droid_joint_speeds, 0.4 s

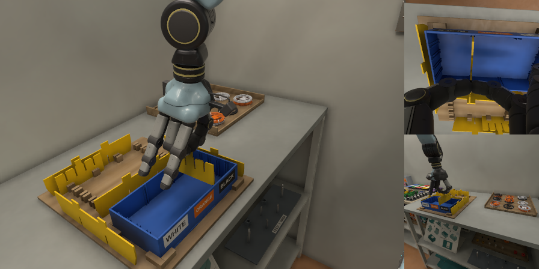R joints 6 24 21 126 -21 27 -65, 589 111 993, 11 1 -99, -11 99 -1, 0, tips 0 -11 158, 30 106 172, 0 7 161, -30 106 172. Torso joints 550. Base. Camera 180 476 1339, 62 -62 -49, -73 -68 -5

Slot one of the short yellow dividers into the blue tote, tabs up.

[-0.06, 0.08, -0.07, 0.02, -0.07, -0.10, 0.07, 1.00, 0.000, 0.000, 0.000, 0.000, 0.000, 0.000, 0.000, 0.000, 0.000, 0.000, 0.000, 0.000, 0.000, 0.000, 0.000, 0.000]
